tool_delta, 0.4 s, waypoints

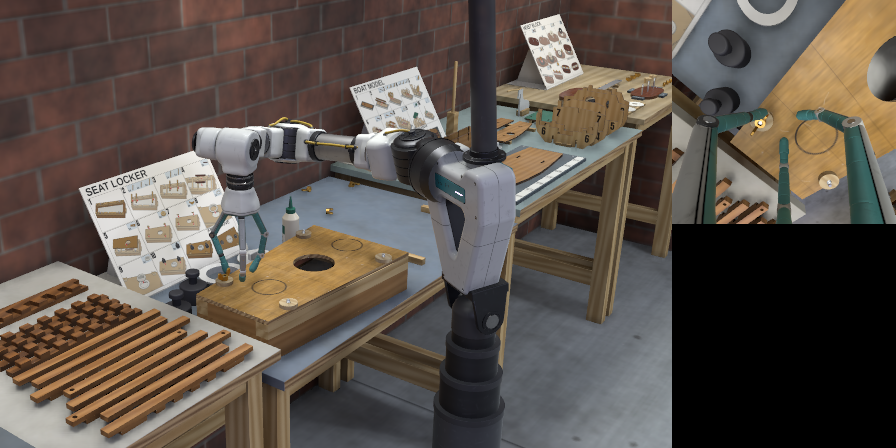R -204 844 1801, -2 100 1, 94 2 -35, 49, tips 0 -35 200, 25 14 199, -26 15 199. Base. Camera 971, 0 37 93, 100 -1 0

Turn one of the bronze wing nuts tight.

R498502499498500498483t500526494i499499500m501500500 B500500500
